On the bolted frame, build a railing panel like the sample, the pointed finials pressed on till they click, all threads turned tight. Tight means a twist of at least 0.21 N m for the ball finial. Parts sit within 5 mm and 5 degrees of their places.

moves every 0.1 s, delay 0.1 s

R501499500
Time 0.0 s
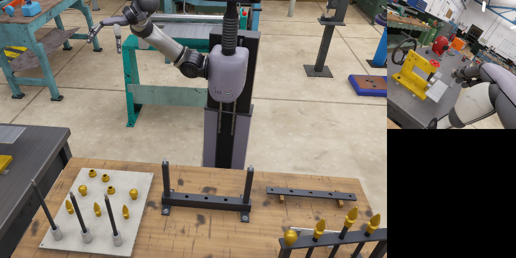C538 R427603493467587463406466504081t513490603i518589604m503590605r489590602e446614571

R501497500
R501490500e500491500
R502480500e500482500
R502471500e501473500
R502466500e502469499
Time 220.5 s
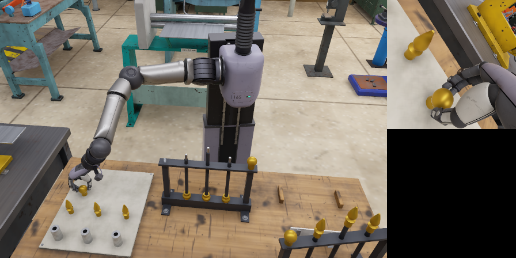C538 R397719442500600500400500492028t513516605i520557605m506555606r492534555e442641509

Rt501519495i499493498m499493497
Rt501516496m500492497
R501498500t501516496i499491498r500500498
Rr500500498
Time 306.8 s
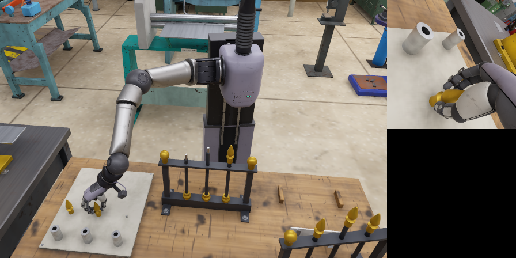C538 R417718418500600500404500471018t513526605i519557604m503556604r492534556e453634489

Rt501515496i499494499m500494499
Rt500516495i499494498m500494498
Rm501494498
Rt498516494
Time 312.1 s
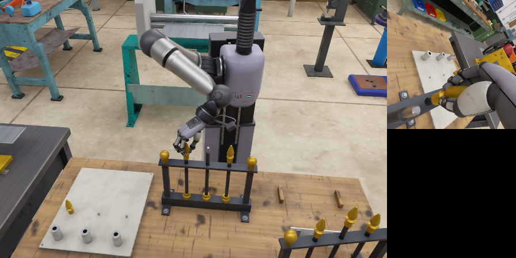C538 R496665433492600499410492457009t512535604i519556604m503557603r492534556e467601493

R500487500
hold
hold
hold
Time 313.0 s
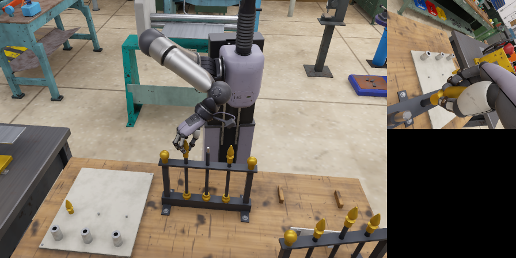C538 R495662433493600500410493457009t513534604i520554604m503557604r492534556e467601494

R501503501
R501505501
R501505501
R501504501
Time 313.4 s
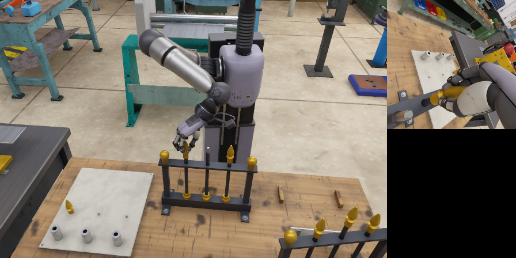C538 R495663433493600500410493457009t513534604i520554604m503557604r492534556e467601494

hold
hold
hold
hold
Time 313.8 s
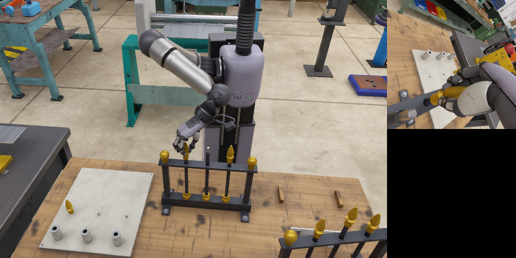C538 R495664433493600500410493457009t513534604i520555604m503557604r492534556e467601494

R501499501t500505498i500498499m500498499
Rt500499500i499500500m500499500
Rt500498500i500502500m500501500
Rt500497500i500503500m500503500
Rt500497500i500504500m500504500
Rt500488500i500509501m500509501
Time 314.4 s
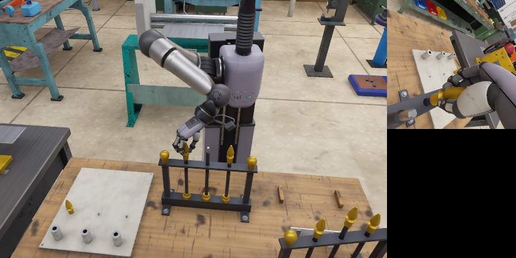C538 R495664433493600500410493457013t513531604i520557604m503558604r492534556e467601494

Rt500485500i500510501m501509501
Ri500507501m502505501
Rt500492500i500501500m502499500
R501498500i500497500m501496500
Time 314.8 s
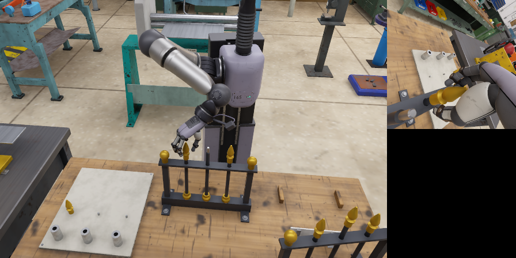C538 R495664433493600500410493457036t513519604i520566605m504567605r492534556e467601494

R501492500
R501484500
R501475501
R500468501
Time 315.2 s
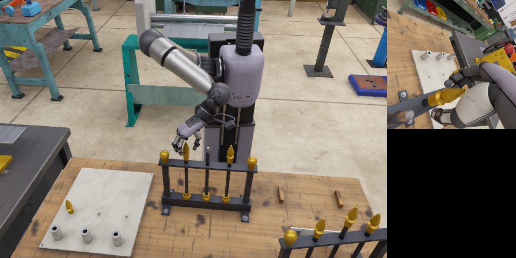C538 R495663433493600500410493457036t512515604i520564605m505563605r492534556e467601494

R497463502497500502500
R490461503494501504500
R474467504490501506500
R456477504487502507500
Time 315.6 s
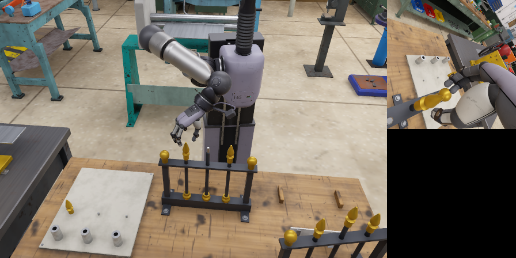C538 R494652433491600498410491457036t512515604i520563605m505563605r492534556e467598498

R442494502486502508500
R435509499485502508500e455542526
R434522496486502507500e452561520
R436530493487502507500e453578515
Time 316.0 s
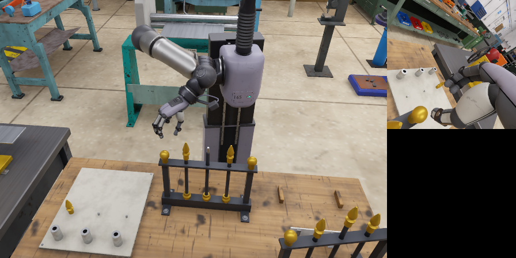C538 R478648434483597484410478461036t512515604i520563605m505563605r492534556e457604507

R438536491489503505500e460586515
R439539491491504504500e470585516
R438541491493504503500e479577519
R438541491495505502500
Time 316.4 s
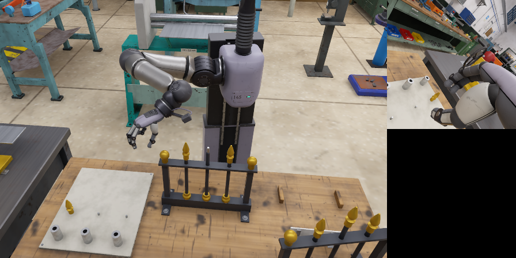C538 R458658430478594473411469466036t512515604i520563605m505563605r492534556e444628511

R438542491497505500500
R438543490499505498500
R439543489502504496500
R439544489504505494500
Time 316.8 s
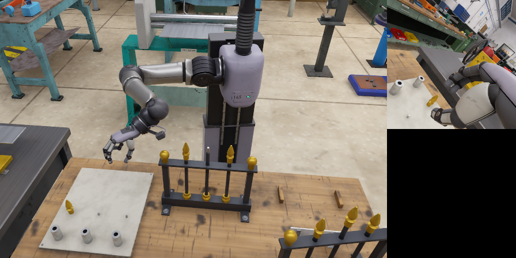C538 R438671427477593470409468472036t512515604i520563605m505563605r492534556e440645517

R439543489506505492500
R439544490508505491500
R439543490511506490500e507471471
R439542491512506489500e513468457
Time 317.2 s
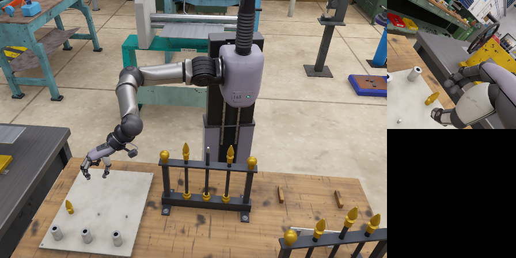C538 R419685424483596477406477475036t513515604i520563605m505563605r492534556e441644516

R441541491513507489500
R446538490513507489500
R457533490510506491500
R471529491507504493500
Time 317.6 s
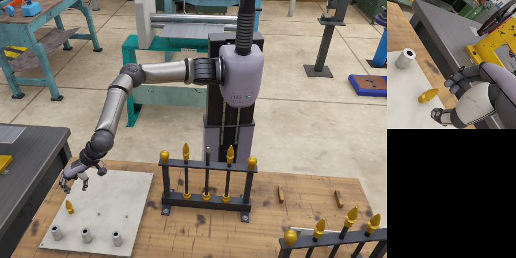C538 R400700423493600493402492480036t513515604i520563605m505563605r492534556e445636502

R486527493504502496500
R495525496502501498500
R499524499
R501523499
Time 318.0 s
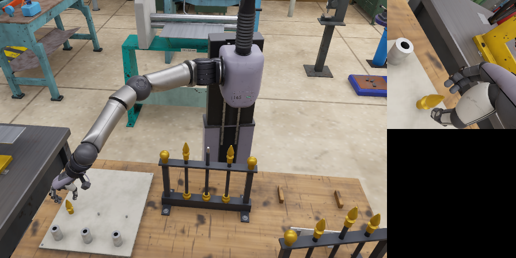C538 R392709421500600500401500483036t513515604i520563605m505563605r492534556e452641488

R501522501
R502520500
R502514501
hold
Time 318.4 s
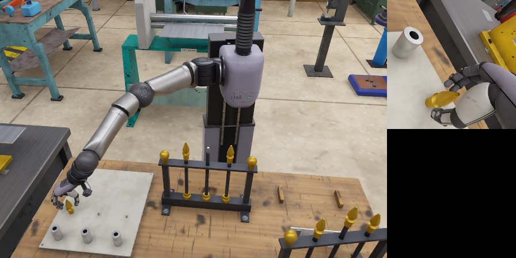C538 R392716421500600500401500483036t513515604i520563605m505563605r492534556e454646485

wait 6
R501498501
hold
hold
Rt501510501i498496501m498496501
